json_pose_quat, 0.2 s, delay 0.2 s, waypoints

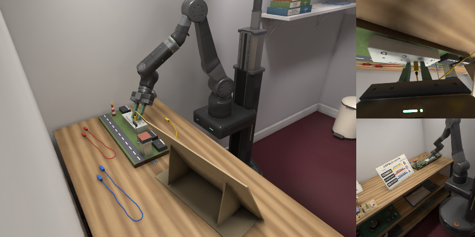R 565 -57 72, 60 34 -72, -49 87 0, 25. Base. Camera 947 947 690, -45 -73 -52, -83 55 -4
{"arm": {"position": [0.565, -0.057, 0.072], "rotation": [0.361, -0.236, 0.897, 0.097], "gripper": 0.025}, "base": [0.000, 0.000, 0.000]}

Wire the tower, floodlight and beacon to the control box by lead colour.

{"arm": {"position": [0.554, -0.063, 0.086], "rotation": [0.359, -0.238, 0.898, 0.091]}}
